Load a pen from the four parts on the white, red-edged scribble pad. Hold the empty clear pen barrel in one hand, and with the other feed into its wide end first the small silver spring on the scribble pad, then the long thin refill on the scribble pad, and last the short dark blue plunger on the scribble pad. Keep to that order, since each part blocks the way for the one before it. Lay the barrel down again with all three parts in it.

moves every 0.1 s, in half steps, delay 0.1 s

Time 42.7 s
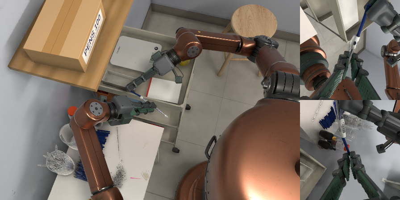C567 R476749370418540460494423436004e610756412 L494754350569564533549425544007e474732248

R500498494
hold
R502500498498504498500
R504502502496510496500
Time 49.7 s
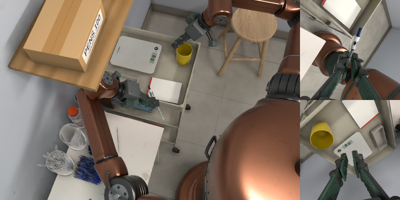C567 R524751421454588513443482420015e638714422 L497758356562578504578437507007e478718269

R545504555520504480500 L508508518506544522500
R529502533512502486500 L508508518506544522500
L508508518506544522500
L510508518506544522500
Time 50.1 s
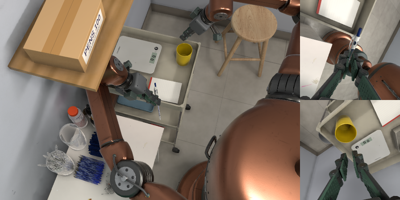C567 R533752432466591524440499420015e640708422 L499759359551586491584449482007e484709281

L508508518506544522500
R500500500502500500500 L508508518506544522500
L508508518506544522500
L508508518506544520500
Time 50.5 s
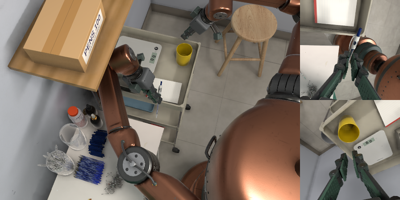C567 R533752432467591525440500420015e640708422 L500761362537592483582460459007e489704288

L508508518504544520500
R500498498 L508508518504544520500
L508508518506544522500
L508508518506544522500
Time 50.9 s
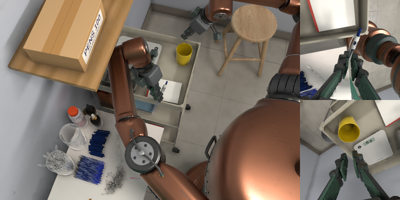C567 R533752432467591525440500420015e640708422 L502762365523595479574469441007e493701292

L508508518506544522500
L508508520506544520500
L508508520506544520500
L508508520506544520500e512492510
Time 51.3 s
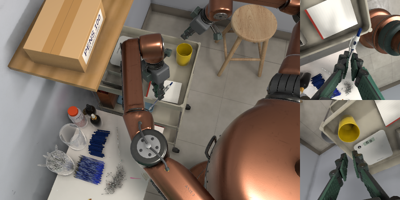C567 R533752432467591525440500420015e640708422 L503764369504598479558481421007e497697296

L508508518506544522500
L508508520506544522500
L508508520506544522500
L510508520506544520500
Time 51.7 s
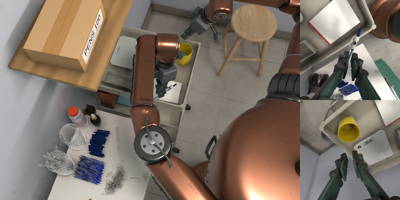C567 R533752432467591525440500420015e640708422 L504766372487598484538490408007e499696297

L508508520506544520500
L508506518506544520500
L508506520506544520500
L510508520506544520500
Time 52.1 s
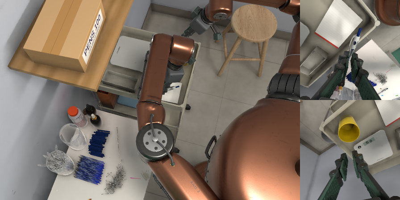C567 R533752432467591525440500420015e640708422 L506767375474596491517495402007e499694298

L508510520504544520500
L510512520504544520500
L510516520506544520500
L508532518506540518500
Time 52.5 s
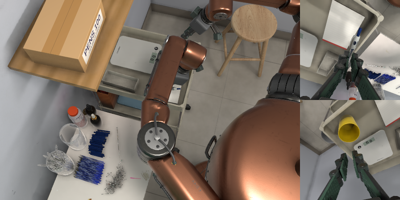C567 R533752432467591525440500420015e640708422 L507769379461592503489499401007e499692298

L506552514504532514500
L504580508502520510500e506544502
L504598504
L502596502
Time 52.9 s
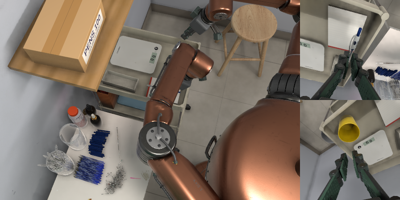C567 R533752432467591525440500420015e640708422 L509778381455589513472500404007e500697298

L500580498
L500558498
L500538498
hold
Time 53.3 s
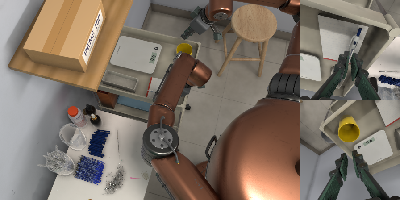C567 R533752432467591525440500420015e640708422 L509791381455588513472500404007e502704299

L500508500
hold
L500500498
hold
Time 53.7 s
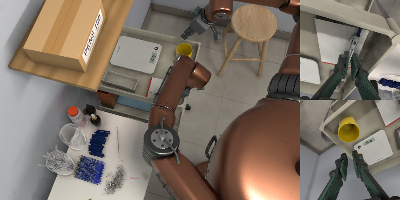C567 R533752432467591525440500420015e640708422 L509793381455588513471500404007e502704299

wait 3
L500498498
hold
L500498498500502500500
hold
hold
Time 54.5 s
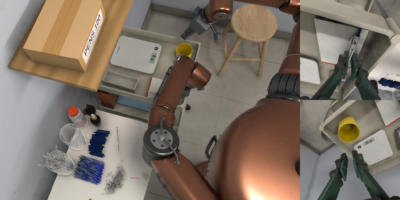C567 R533752432467591525440500420015e640708422 L509793381455588514471500404007e502704299

hold
L500500500500500500510
hold
hold
hold
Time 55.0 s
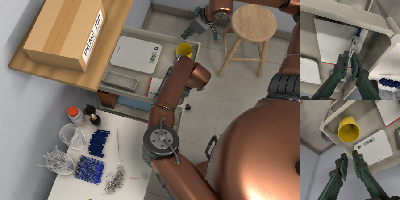C567 R533752432467591525440500420015e640708422 L509793381455588514471500404015e502704299

hold
hold
L500490498
L500474498
L506450496500500500506
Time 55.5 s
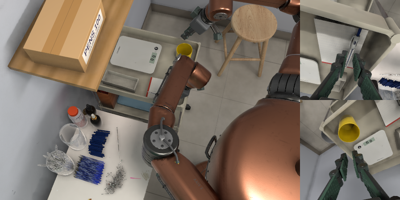C567 R533752432467591525440500420015e640708422 L509792381455588514471500404017e502703299

L516426494
L526414491500500500510
L530412491
L528424491
